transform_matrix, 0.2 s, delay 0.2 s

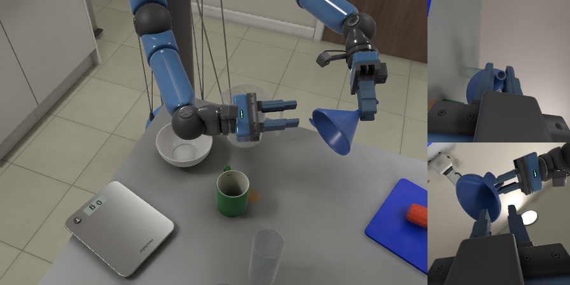R 754 -182 1156, 54 84 10, -79 46 40, 30. L 848 -55 1169, 76 -60 -26, 9 -30 95, 19. Camera 1163 -662 1760, -54 37 -75, 56 83 0
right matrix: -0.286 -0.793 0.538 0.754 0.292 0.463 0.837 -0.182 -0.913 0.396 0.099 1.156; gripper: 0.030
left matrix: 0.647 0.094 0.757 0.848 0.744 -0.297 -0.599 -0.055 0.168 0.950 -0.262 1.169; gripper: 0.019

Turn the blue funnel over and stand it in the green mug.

right matrix: -0.286 -0.793 0.538 0.755 0.292 0.463 0.837 -0.180 -0.913 0.396 0.099 1.156
left matrix: 0.647 0.094 0.757 0.848 0.744 -0.296 -0.599 -0.055 0.168 0.950 -0.261 1.169; gripper: 0.015
